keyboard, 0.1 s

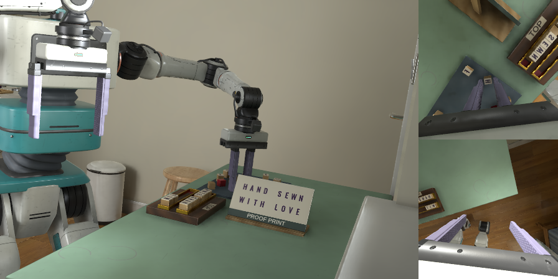R -261 191 1004, 0 100 0, -73 0 -68, 128. L 127 383 1431, 0 100 0, -92 0 -39, 30. Base. Camera 418, 2 17 98, 99 -11 0

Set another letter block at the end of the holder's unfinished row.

L> x30
